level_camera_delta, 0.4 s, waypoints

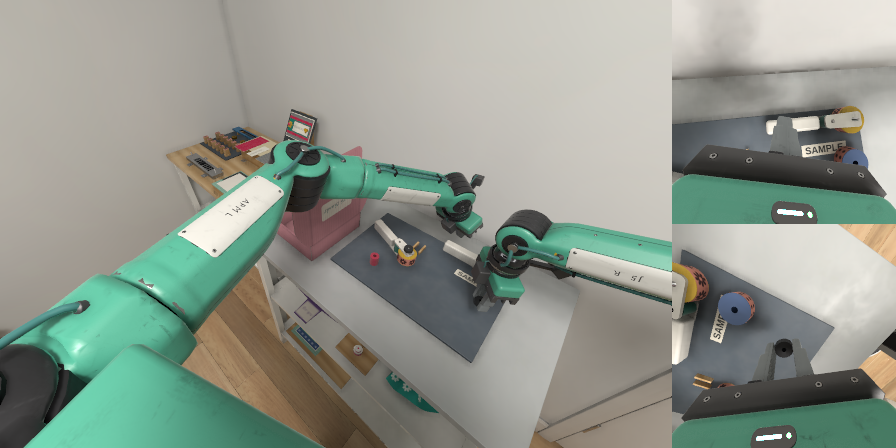R 330 543 342, 0 100 0, -12 0 -99, 25. L 358 542 562, 43 86 27, 52 0 -85, 0. Base. Camera 638, 0 67 74, 100 0 0

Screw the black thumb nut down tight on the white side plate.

R588491586500467500497 L499501500 B500500500
